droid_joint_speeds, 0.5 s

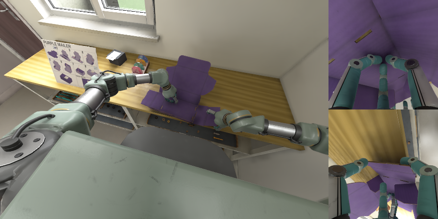R joints 67 51 -102 128 51 -83 -13, 452 -203 75, 51 8 -86, -55 79 -26, 76, tips 0 -45 146, 42 25 147, -38 22 147. L joints 62 26 -84 78 97 -69 -123, 544 64 18, 7 -37 -93, 98 -15 13, 11, tips 0 14 147, 11 -5 144, -12 -7 147. Torso joints 420. Base. Head 15 59. Camera 87 15 660, 50 13 -86, 26 -97 0

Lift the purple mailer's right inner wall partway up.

[0.21, -0.41, 0.08, 0.06, 0.60, -0.87, 1.02, 0.50, 0.000, 0.000, 0.000, -0.007, -0.003, -0.002, 0.000, 0.000, 0.000, 0.00, 0.00, 0.00, 0.00, 0.00, 0.00, 0.00, 0.73, 0.000, 0.000, 0.000, -0.004, 0.000, 0.000, 0.000, 0.000, 0.000, 0.000, 0.000, 0.000, 0.000, 0.00, 0.00]
